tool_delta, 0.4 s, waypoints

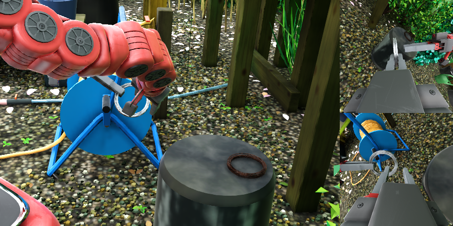R -36 437 912, -10 71 70, 79 49 -38, 38. L -109 428 967, 84 45 -30, 11 -67 -73, 9. Camera 857, 3 45 89, 100 -6 0

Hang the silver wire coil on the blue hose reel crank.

R500501454500500500500 L476441477525500532491
